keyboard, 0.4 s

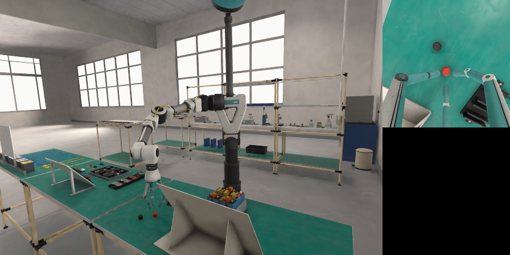R -219 559 1044, 0 100 0, 59 0 81, 34, tips 0 -23 200, 20 12 199, -21 12 199. Base. Camera 622, -1 14 99, 100 4 0

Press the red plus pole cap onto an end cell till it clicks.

> d1 f19
